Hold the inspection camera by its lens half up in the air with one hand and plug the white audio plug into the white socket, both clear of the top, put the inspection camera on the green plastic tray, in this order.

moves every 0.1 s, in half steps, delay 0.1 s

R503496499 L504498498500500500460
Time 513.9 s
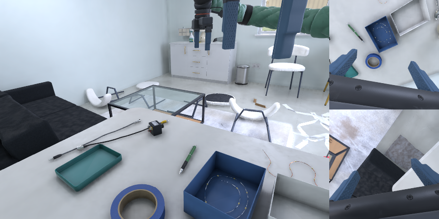C524 R539526478500600500524500403110e624489571 L530510323500600500524500403110e635473253

L499502506499504502460
L494508520499512502460
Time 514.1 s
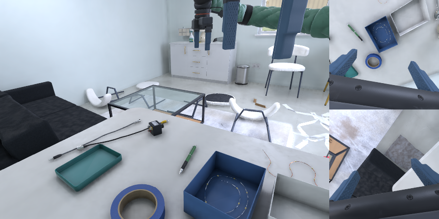C524 R539526478500600500524500403110e624489571 L530510324500600500523500403098e635473254

L484522544497532505468
L471538569495554508500
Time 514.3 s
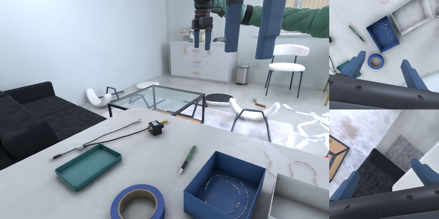C524 R539526478500600500524500403110e624489571 L528513328498600499512499401066e632474256

L464546584492570509500e444522564
L463542581488580511500e449516562
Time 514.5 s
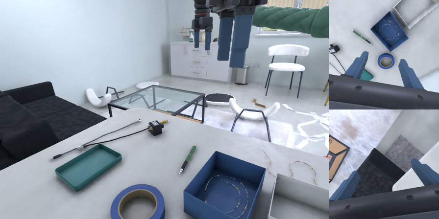C524 R539526478500600500524500403110e624489571 L524518338495600497486496401066e627476262

L468540577484586511500e448522564
L470540574483586508500e451526564
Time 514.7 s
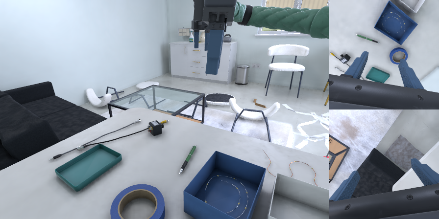C524 R539526478500600500524500403110e624489570 L519523346489599493456489411066e623478267

R505496496 L471540569481586507500e456520562
L470538566479586508500e459520562
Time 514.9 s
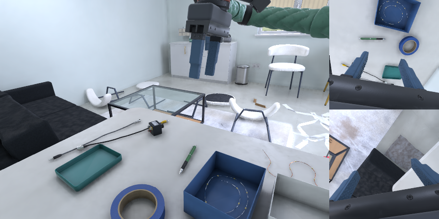C524 R539526478500600500524500403110e624489570 L516528354484598491430482431066e618479273

L470536564477584507500e461520563
L470538564473584505500e463514567
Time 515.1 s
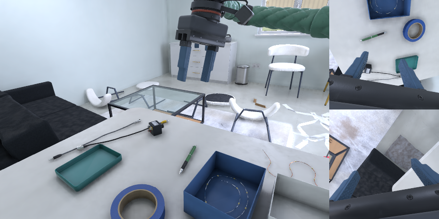C524 R539526478500600500524500403110e624489570 L512533361479597488412476459066e615480279

L472536560472582504500
L472536560470580503500
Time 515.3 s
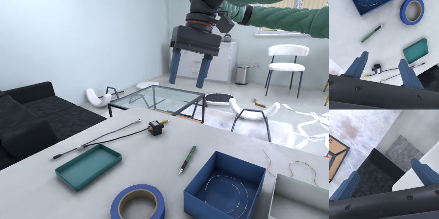C524 R539526478500600500524500403110e624489570 L508537368474595485404472491066e612481285

L471540565467582500500e464518576
L469542565465580499500e465516582
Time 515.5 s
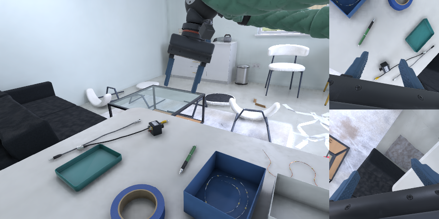C524 R539526478500600500524500403110e624489570 L505542375469593482407473524066e608482292

R503496499 L465548570463580498500e465520589
L464554572462578497500e466526596
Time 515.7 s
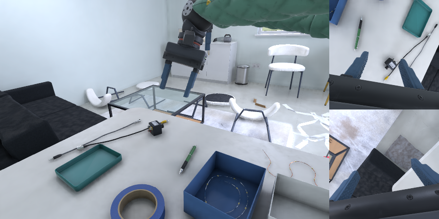C524 R539526478500600500524500403110e624489570 L500547383464591480418480554066e605483300

L462562575463572498500e467532602
L463568571468560499500
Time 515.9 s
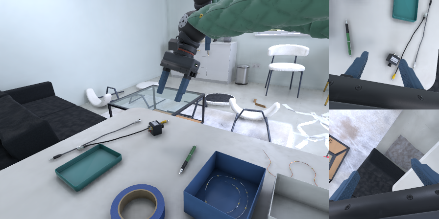C524 R539526478500600500524500403110e624489570 L496554391460589477437491577066e602484309

L467568557478540498500
L473562540490518501500
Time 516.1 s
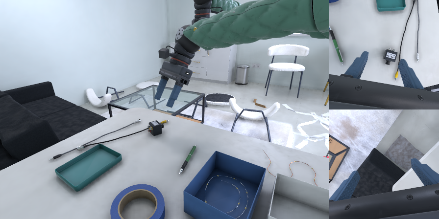C524 R539526478500600500524500403110e624489570 L492562398457587476450500587066e599489318

L483548520499504502500
L491532506
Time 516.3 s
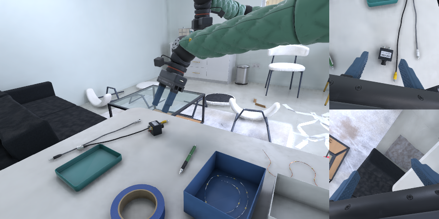C524 R539526478500600500524500403110e624489570 L489568401456587476452500588066e598493322

L497514498
R504496498
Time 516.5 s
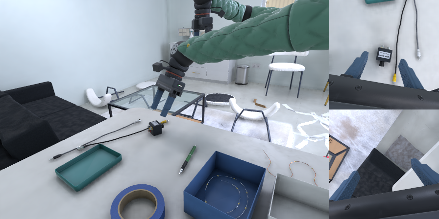C524 R539526478500600500524500403110e624489570 L488571401456587476452500588066e598495322

hold
L503496499
hold
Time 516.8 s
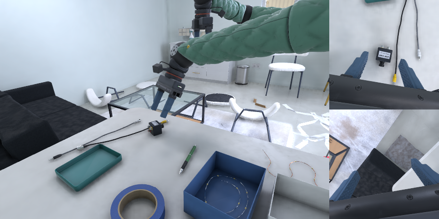C524 R539526478500600500524500403110e624489570 L488571401456587476452500588066e598495322

L503498499
hold
L506494499
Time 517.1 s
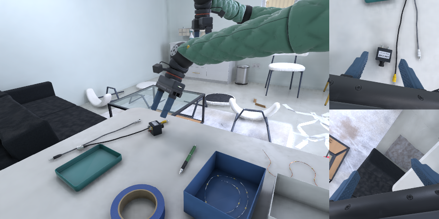C524 R539526478500600500524500403110e624489570 L488571401456587476452500588066e598495323

hold
L504494498
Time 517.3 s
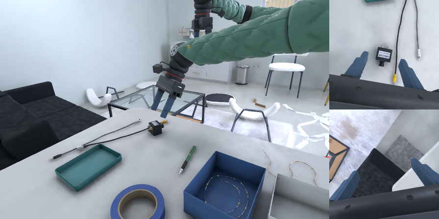C524 R539526478500600500524500403110e624489570 L489571401456587476452500588066e598495322

hold
hold
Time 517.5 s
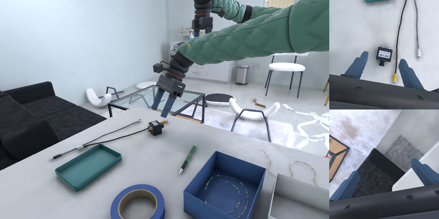C524 R539526478500600500524500403110e624489570 L489570401456587476452500588066e598495322

L501512498
L502528501e493530526
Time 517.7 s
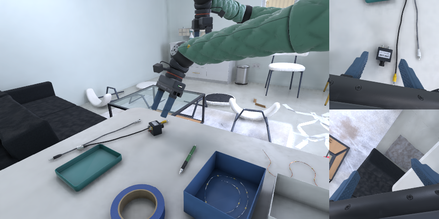C524 R539526478500600500524500403110e624489570 L489572401456587476452500588066e598495322

L502542501e494532529
L503546499
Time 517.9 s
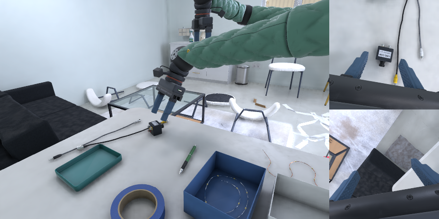C524 R539526478500600500524500403110e624489570 L488576401456587476452500588066e597497324

L504546498
L501530498
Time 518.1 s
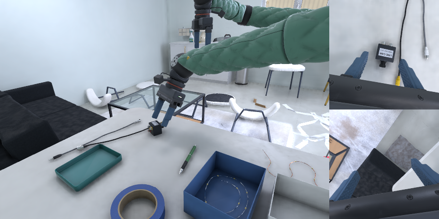C524 R539526478500600500524500403110e624489570 L488582401456587476452500588066e597500324

L501520498
L504512498
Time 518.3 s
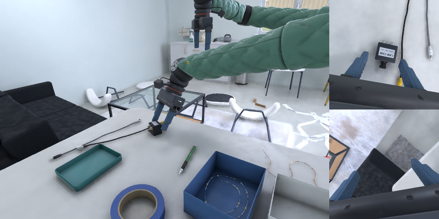C524 R539526478500600500524500403110e624489570 L488585401456587476452500588066e597502324

L504504498
hold
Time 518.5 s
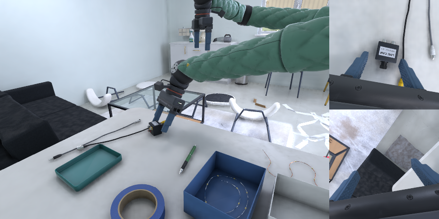C524 R539526478500600500524500403110e624489570 L488586401456587476452500588066e597502324

L501496498500500500460
L503496499500500500460
L503496499500500500460
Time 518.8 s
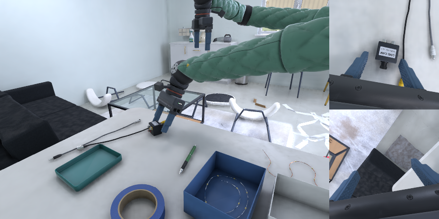C524 R539526478500600500524500403110e624489570 L488586401456587476452500588066e597503325

L503496499500500500460
L504496498500500500460
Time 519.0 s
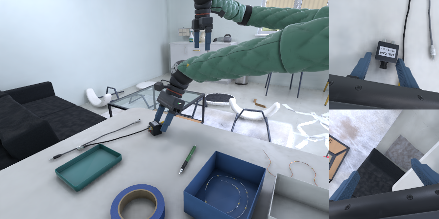C524 R539526478500600500524500403110e624489570 L488586401456587476452500588040e597503325

L504496498500500500490
L501496498500500500490
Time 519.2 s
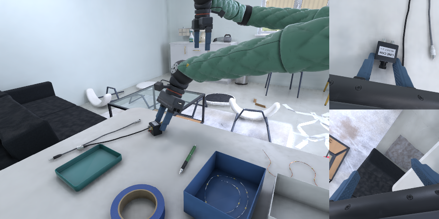C524 R539526478500600500524500403110e624489570 L488586401456587476452500588039e597502324

L501496498500500500490
hold
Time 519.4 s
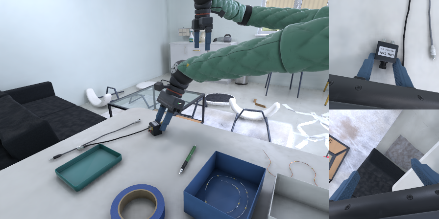C524 R539526478500600500524500403110e624489570 L488586401456587476452500588039e597503325

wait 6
L504494498
hold
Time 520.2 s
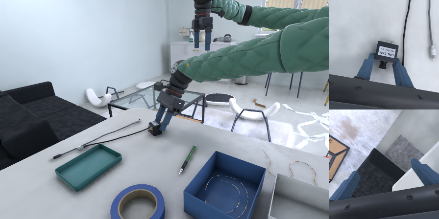C524 R539526478500600500524500403110e624489570 L488586401456587476452500588039e597502324

hold
L503496499
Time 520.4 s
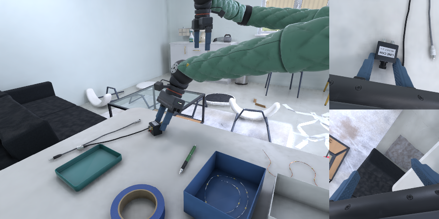C524 R539526478500600500524500403110e624489570 L488585401456587476452500588039e597502324

R499496497500502500460
R490502489500508500460 L503488499
R476510478500516500460 L503478499502500501500
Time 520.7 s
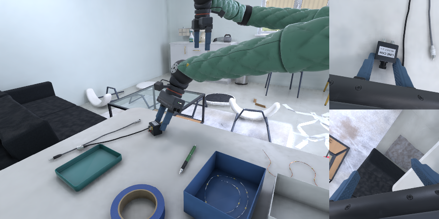C524 R539526478500600500523500403100e623489569 L488585401456587476452500588039e597502324

R452520460502534501460 L506466499510500506500
R431528445502554501460 L508456498521502511500
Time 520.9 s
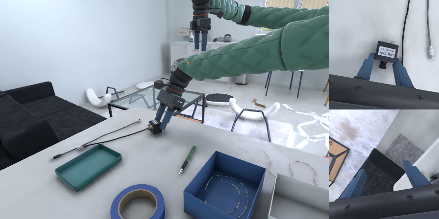C524 R535528475500600500514500401070e618488565 L489583401456587477452498588039e597501322

R425532439503568499500e422486432 L510456499529502514500e510500450
R426532442502576501500e426488430 L513460501532502513500e512504446
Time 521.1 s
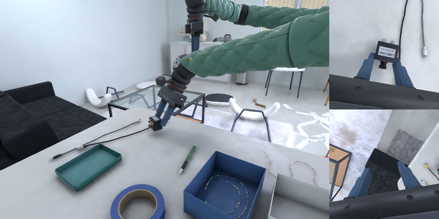C524 R527532468501600501491501400036e610486559 L489578401451586486453488587039e599499314

R430532446502578501500e430494430 L518462504535502512500
R436532451502578501500e435500431 L521464504533504511500
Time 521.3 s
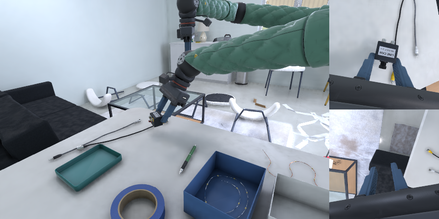C524 R518536462501600501463502407030e604485552 L491574402447585496454475585039e601499306

R438530452502580501500e439502431 L524468503529504511500
R439528455502578504500e442504431 L524476503522502507500
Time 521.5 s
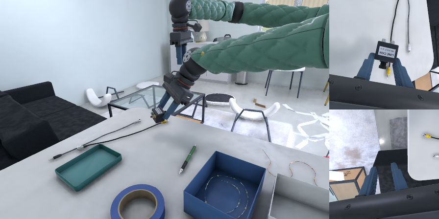C524 R511540456502600501437502423030e598484545 L493571402443582507457463582039e603500299

R439528455503580502500e442506426 L521482504514500504500
R442530454502578501500e441508421 L514490504
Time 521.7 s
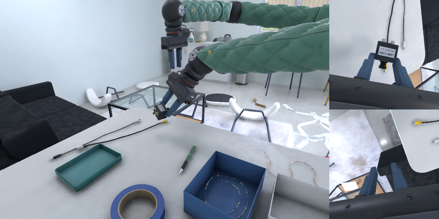C524 R504543451502600502416503445030e592484538 L495569403441580513458456579039e604500296

R442530454502578504500 L507494500
R440532453502578504500
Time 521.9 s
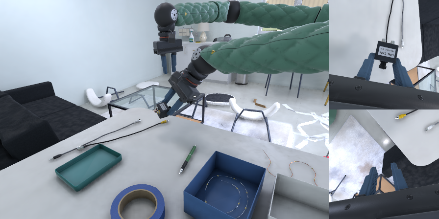C524 R497547446503600502404503473030e587484530 L496568403441579514458455579039e604500295

R440534453503578502500
R436538451503578502500
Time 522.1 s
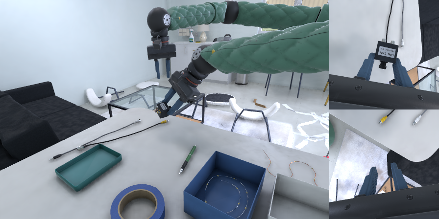C524 R490551441503600502400503503030e582486522 L496568403441579514458455579039e604500295

R434544447503578502500e443526391
R429550444505576503500 L504496498
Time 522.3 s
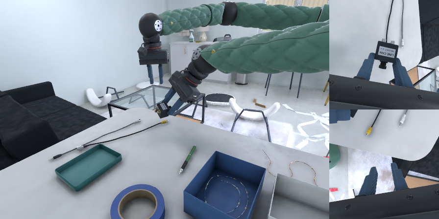C524 R483556435504600503405503532030e578487512 L496568403441579514458455579039e604500295

R431558445504566505500
R436562451502552504500
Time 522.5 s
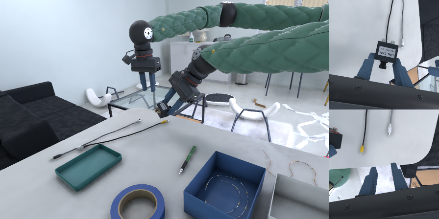C524 R475562429504600504418501557030e573491501 L496568403441579514458455579039e604500295

R452560463501530503500
R468556473
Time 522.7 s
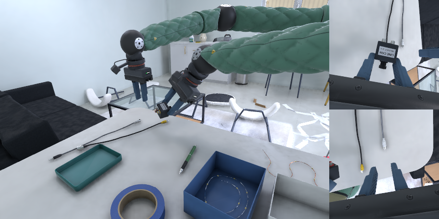C524 R468570424504600503429501571030e570496492 L496568403441579514458455579039e604500295

R482540487 L504496500
R495522492
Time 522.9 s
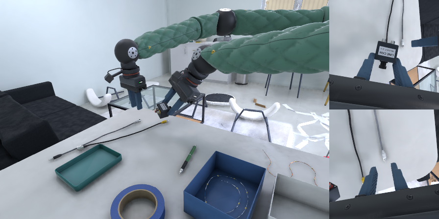C524 R465576421504600503431501572030e569499488 L496568403441579514458455579039e604500296

R503508499 L503496499
hold
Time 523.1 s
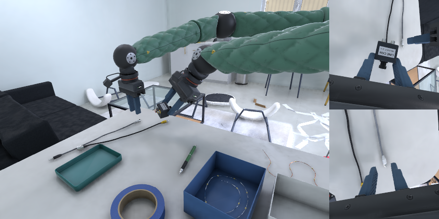C524 R464578421504600503431500572030e569500488 L496568403441579514458455579039e604500295

hold
R501496498
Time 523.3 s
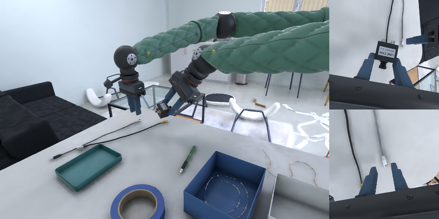C524 R465578421503600503430500572030e569500488 L496568403441579514458455579039e604500295

L503496499
hold
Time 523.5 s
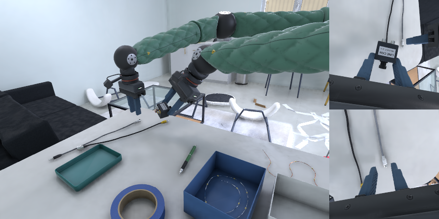C524 R464578421503600503430500572030e569500488 L496568403441579514458455579039e604500296

R504494500
R506492499
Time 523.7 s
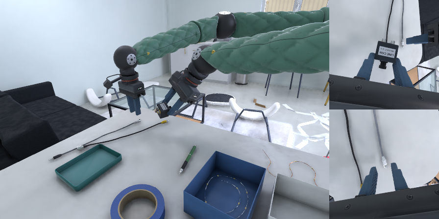C524 R464579421503600503430500572030e569500488 L496568403441579514458455579039e604500296

R506492499
hold
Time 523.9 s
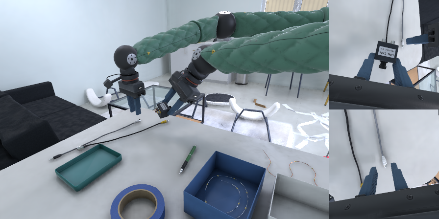C524 R465578421503600503430500572030e569499488 L496568403441579514458455579039e604500296

hold
R501506498
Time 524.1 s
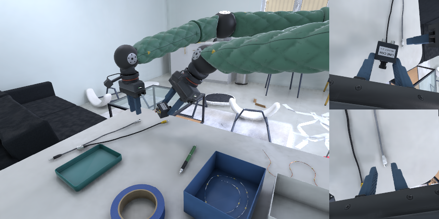C524 R465578421503600503430500572030e569499488 L496568403441579514458455579039e604500296

R501518498
R501530498
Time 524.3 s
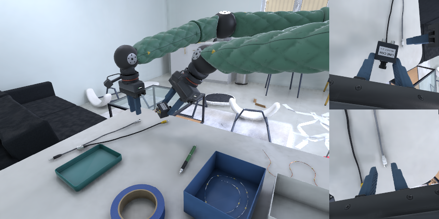C524 R464579421503600503430500572030e569501488 L496568403441579514458455579039e604500296

R501534498500502500500
R504530498
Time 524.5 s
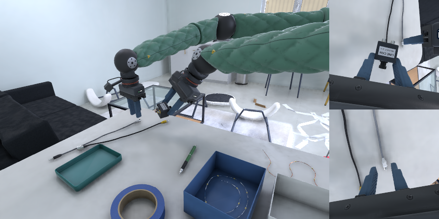C524 R464584421503600503431500572030e568503487 L496568403441579514458455579039e604500296

R506522499
R503512499
